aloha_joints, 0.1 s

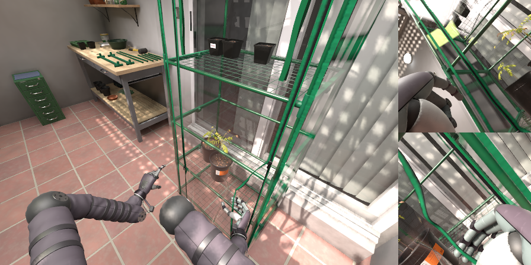R joints -49 96 -31 123 52 -81 114, 538 -151 572, 90 39 -17, 40 -92 0, 41, tips 15 0 140, 21 56 141, 4 56 141, -12 56 136, -27 57 121. L joints 43 69 21 104 -62 -67 -20, 703 228 547, 79 -36 -50, -46 21 -87, 82, tips 15 25 137, 15 -109 140, 7 -35 79, -9 -33 70, -22 -32 63. Torso joints 297. Camera 60 3 1356, 80 1 -60, 1 -100 0
[0.757, 1.206, 0.362, 1.810, -1.086, -1.178, -0.353, 0.72, 0.015, 0.025, 0.137, 0.015, -0.109, 0.140, 0.007, -0.035, 0.079, -0.009, -0.033, 0.070, -0.022, -0.032, 0.063, -0.856, 1.684, -0.538, 2.146, 0.902, -1.415, 1.988, 0.36, 0.015, 0.000, 0.140, 0.021, 0.056, 0.141, 0.004, 0.056, 0.141, -0.012, 0.056, 0.136, -0.027, 0.057, 0.121, 0.297]

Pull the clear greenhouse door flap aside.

[0.757, 1.206, 0.362, 1.810, -1.086, -1.178, -0.353, 0.71, 0.015, 0.025, 0.137, 0.015, -0.109, 0.140, 0.007, -0.035, 0.080, -0.009, -0.033, 0.070, -0.022, -0.032, 0.063, -0.858, 1.675, -0.535, 2.142, 0.926, -1.398, 1.974, 0.32, 0.015, 0.000, 0.140, 0.021, 0.051, 0.141, 0.004, 0.051, 0.141, -0.012, 0.051, 0.136, -0.027, 0.052, 0.121, 0.296]
